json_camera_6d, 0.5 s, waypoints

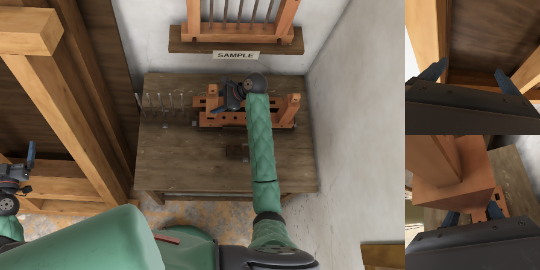R 47 -125 1187, -67 26 70, 1 -94 35, 56. L -650 41 1016, -10 -90 42, -100 9 -4, 110. Base. Camera 1271, 0 -35 -94
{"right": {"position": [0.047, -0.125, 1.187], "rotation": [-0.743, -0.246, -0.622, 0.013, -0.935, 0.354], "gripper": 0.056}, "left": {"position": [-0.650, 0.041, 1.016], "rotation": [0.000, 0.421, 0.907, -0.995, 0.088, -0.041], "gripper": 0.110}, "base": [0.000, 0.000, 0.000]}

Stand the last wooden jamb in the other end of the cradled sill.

{"right": {"position": [0.047, -0.123, 1.194], "rotation": [-0.738, -0.249, -0.627, 0.013, -0.934, 0.356], "gripper": 0.046}, "left": {"position": [-0.650, 0.041, 1.016], "rotation": [-0.001, 0.420, 0.908, -0.995, 0.088, -0.041], "gripper": 0.110}, "base": [0.000, 0.000, 0.000]}
